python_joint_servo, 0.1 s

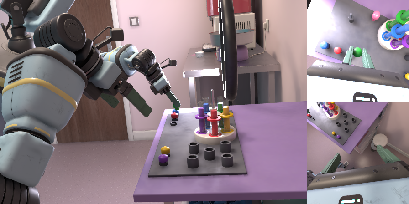R joints 98 44 -32 131 -91 99 27, 428 -153 278, 39 47 -79, 77 -64 0, 110. L joints 142 96 -115 129 -115 71 50, 440 463 103, 51 11 -85, 22 -98 0, 27. Torso joints 405. Camera 641 -867 482, -21 94 -26, 98 19 -11
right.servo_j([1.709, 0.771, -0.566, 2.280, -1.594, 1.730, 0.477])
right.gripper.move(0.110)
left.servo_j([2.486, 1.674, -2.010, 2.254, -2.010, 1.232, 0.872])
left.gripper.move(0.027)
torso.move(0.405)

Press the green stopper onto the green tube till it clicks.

left.servo_j([2.504, 1.508, -1.953, 2.198, -1.957, 1.311, 1.010])
left.gripper.move(0.017)
